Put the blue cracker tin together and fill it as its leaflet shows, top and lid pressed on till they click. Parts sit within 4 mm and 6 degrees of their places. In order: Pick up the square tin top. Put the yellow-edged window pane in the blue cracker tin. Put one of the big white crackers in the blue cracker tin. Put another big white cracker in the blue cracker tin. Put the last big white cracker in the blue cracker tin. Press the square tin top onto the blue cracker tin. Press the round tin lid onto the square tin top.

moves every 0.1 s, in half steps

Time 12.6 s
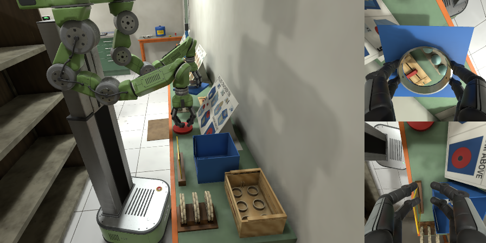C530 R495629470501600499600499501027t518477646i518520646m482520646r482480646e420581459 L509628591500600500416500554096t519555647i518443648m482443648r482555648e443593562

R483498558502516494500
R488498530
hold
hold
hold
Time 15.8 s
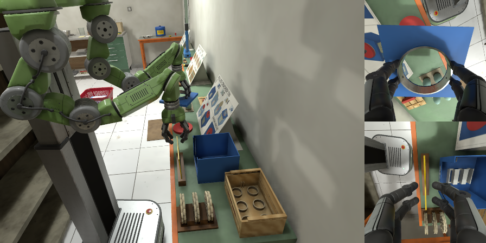C530 R487629436504600500600496507028t518478647i518522646m482522646r482478646e414582410 L489628550500600500410500543096t519555647i518443648m482443648r482555648e427593514

hold
hold
R500524496t500501500i500499500m500499500r500501500
R502550490
R502566488
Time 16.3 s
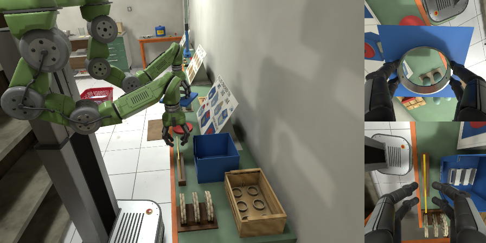C530 R488634436503600500600497507027t518479647i518521646m482521646r482479646e414584409 L489628550500600500410500543096t519555647i518443648m482443648r482555648e427593514

R500564494500500498500t500503500i500498500m500498500r500502500
R498554498t500505500i500496500m500496500r500504500
R498540500t500505500i500496500m500496500r500504500
R498522500i500495500m500495500r500504500
Rt500505498i500493498m500493498r500507498
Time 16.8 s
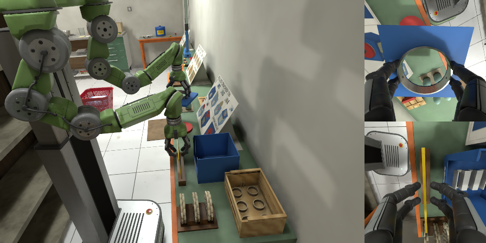C530 R488646435504600500600496507017t518484647i518517646m482517646r482483646e413589409 L489628550500600500410500543096t519555647i518443648m482443648r482555648e427593514

Rt500515494i500480492m500480492r500520492 Li501547495m501546495r501457495
Rt500503500i500497500m500497500r500503500 Li501547495m501546495r501457495
Rt500501502i500500502m500500502r500500502 Li501547495m501546495r501457495
Rt500504499i500493498m500493498r500507498 Li501547494m501546494r501456494
Rt500521488i500470482m500470482r500530482 Li501547494m501546494r501456494
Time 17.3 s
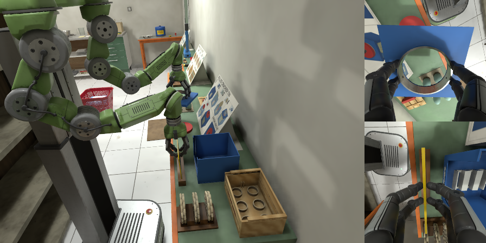C530 R488646435504600500600496507003t518491646i518509645m482509645r482490645e413589409 L489628550500600500410500543096t519555647i518443648m482443648r482555648e427593514

Rt500533476i500456464m500456464r500544464 Li501547494m501546494r501456494
Rt500533477i500457464m500457464r500543464 Li501547495m501546495r501457495
Rt500531478i500458465r500542465 Li501547495m501546495r501457495
Rm500458465 Li501547495m501546495r501457495
Rr500542466 Li501547495m501546495r501457495
Li501547494m501546494r501457494
Li501547494m501546494r501456494
R498494498 Li501547494m501546494r501457494
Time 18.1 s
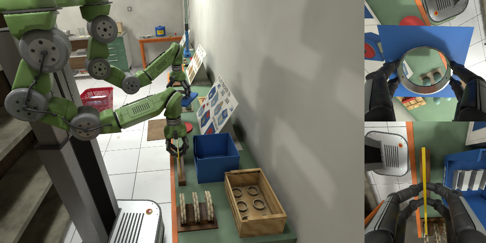C530 R488646435504600500600496507000t518494644i518506644m482507644r482494644e413589409 L489628550500600500410500543096t519555647i518443648m482443648r482555648e427593514

R498476498 Li501547494m501546494r501457495
R498452498 Li501546494m501546494r501457495
R502426498 Li501546495m501546495r501457496
R508408496 Li501546495m501545495r501458496
R518400494 Li501546495m501545495r501458496
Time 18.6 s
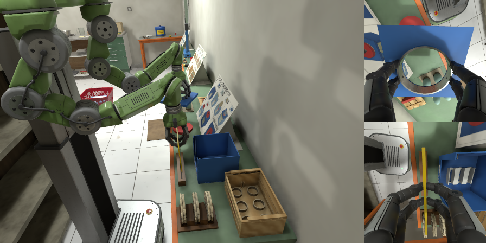C530 R489630435504600500600496507000t518494644i518506644m482507644r482494644e414583409 L489628550500600500410500543096t519555647i518443648m482443648r482555648e427593514

R528400494500498502500e544466513 Li501547495m501546495r501457495
R542408497500492502500e562468517 Li501547495m501546495r501457495
R560420499500486502500e576464521 Li501547495m501546495r501457495
R572442503498480504500 Li501547494m501546494r501457495
R578462505498476506500 Li501547494m501546494r501457495
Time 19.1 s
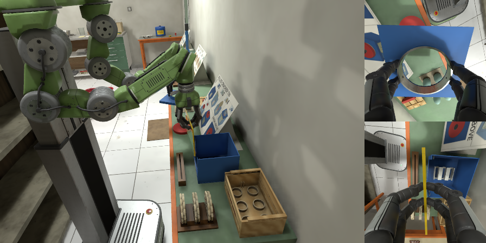C530 R504611435502600500598499518000t518494644i518506644m482507644r482494644e430574414 L489628550500600500410500543096t519555647i518443648m482443648r482555648e427593514

R568480505500476504500 Li501547495m501546495r501457495
R552494503500482502500 Li501547495m501546495r501457495
R526510500500490500500e524498504 Li501547495m501546495r501457495
R506518498500496498500e504506500 Li501547494m501546494r501457495
R496514498e496510498 Li501547494m502546494r502457495
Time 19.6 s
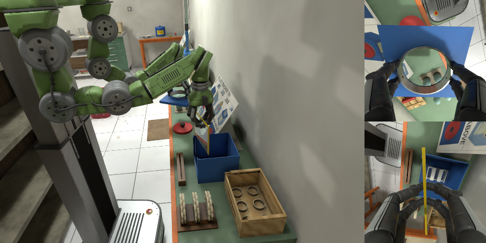C530 R513612436499600500596501529000t518494644i518506644m482507644r482494644e442570416 L489628550500600500410500543096t519555647i518443648m482443648r482555648e427593513

Re498506500 Li502547495m502546495r502457495
R498500498 Li502547495m502546495r502457495
Li502547495m502546495r502457495
Li502547494m502546494r502457495
R498506498 Li502547494m502546494r502457495
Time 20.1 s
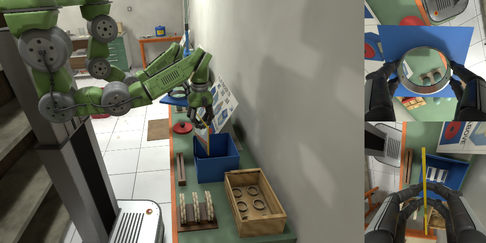C530 R513613436500600500596500529000t518494644i518506644m482507644r482494644e441571416 L489628550500600500410500543096t519555647i518443648m482443648r482555648e427593514

R498514498 Li502547495m502546495r502457495
R496516498500502500500 Li502547495m502546495r502457495
R494512498502506500500 Li502547495m502546495r502457495
R490508498502512500500 Li502547494m502546494r502457495
R486502498500518500500 Li502547494m502546494r502457495
